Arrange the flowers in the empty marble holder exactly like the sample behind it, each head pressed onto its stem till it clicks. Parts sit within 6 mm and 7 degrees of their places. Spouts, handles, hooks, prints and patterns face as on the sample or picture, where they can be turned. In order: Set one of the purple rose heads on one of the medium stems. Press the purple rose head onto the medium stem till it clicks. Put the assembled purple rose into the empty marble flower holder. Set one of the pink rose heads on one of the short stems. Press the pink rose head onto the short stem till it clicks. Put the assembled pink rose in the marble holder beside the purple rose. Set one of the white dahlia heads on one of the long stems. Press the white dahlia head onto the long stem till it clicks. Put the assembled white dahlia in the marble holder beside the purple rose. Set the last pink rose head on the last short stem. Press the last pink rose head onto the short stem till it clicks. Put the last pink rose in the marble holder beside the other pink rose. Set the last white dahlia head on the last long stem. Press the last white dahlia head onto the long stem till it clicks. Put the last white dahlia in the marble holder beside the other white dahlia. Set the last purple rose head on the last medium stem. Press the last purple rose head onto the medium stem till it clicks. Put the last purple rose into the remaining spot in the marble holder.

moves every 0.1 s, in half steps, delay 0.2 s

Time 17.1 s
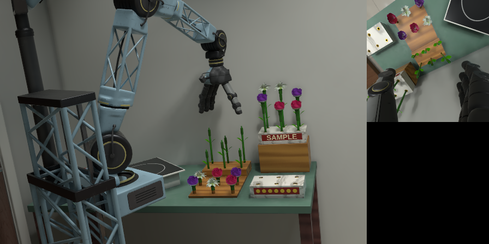C512 R532597728500600500434500575152t500408676i530590678m500590678r470590678e469482642

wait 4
Re504492501
hold
R500502500e507486503
Re507486503
Re509482504
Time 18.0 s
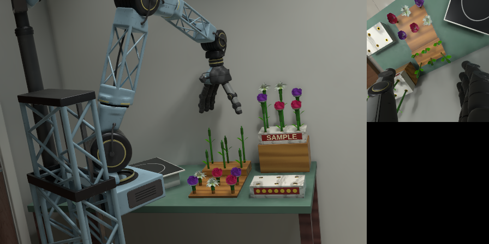C512 R532597728500600500434500575152t500408676i530590678m500590678r470590678e470481643

Re509484504
Re509482504
Re511480504
Re513478505
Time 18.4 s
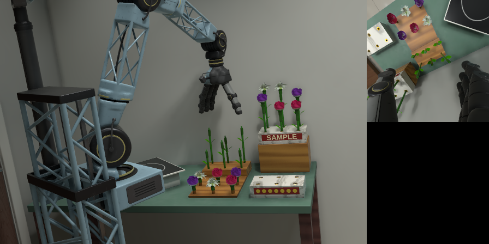C512 R532597728500600500434500575152t500408676i530590678m500590678r470590678e471477643

Re513476505
Re514474508
Re514472508
Re516472508
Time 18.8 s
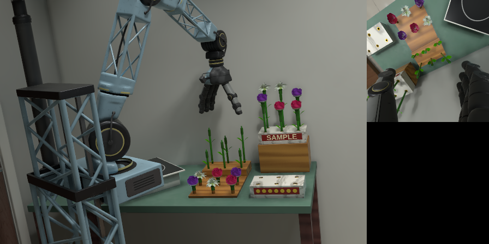C512 R532597728500600500434500575152t500408676i530590678m500590678r470590678e474473644

Re519472507
Re519470507
Re520470510
Re520470510
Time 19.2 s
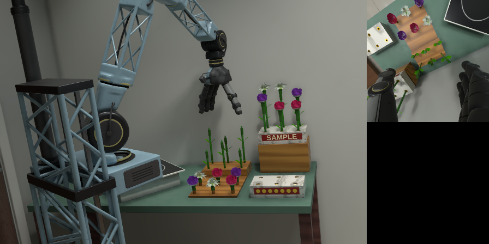C512 R532597728500600500434500575152t500408676i530590678m500590678r470590678e478467646

Re520470510
Re519470512
Re521470512
Re521470512
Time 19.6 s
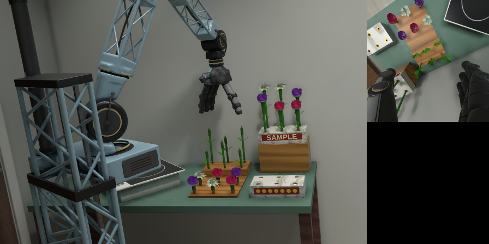C512 R532597728500600499434500575152t500408676i530590678m500590678r470590678e482461648

R500500500e521470512
Re523472513
Re520472514
Re520472514
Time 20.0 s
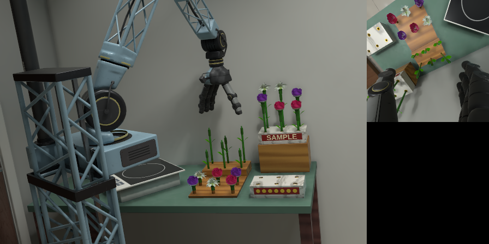C512 R532597728500600499434500575152t500408676i530590678m500590678r470590678e486455651

Re520472514
Re520472514
Re521474517
Re521474517
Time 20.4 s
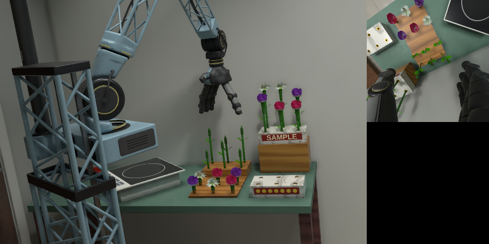C512 R532597728500600499434500575152t500408676i530590678m500590678r470590678e491449654

Re521474517
R497500501e519474518
Re519476518
Re519476518
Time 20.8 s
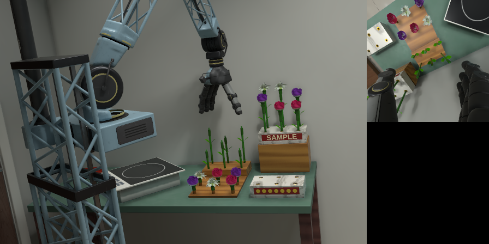C512 R532597728500600499434500575152t500408676i530590678m500590678r470590678e496444658

Re519476518
Re518476520
Re518478520
Re518478520
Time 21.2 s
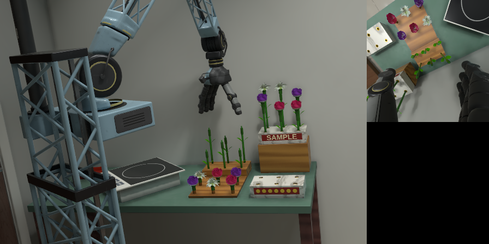C512 R531597728500600499434500575152t500408676i530590678m500590678r470590678e500439662

Re515478521
Re515478521
Re515480521
Re515480521
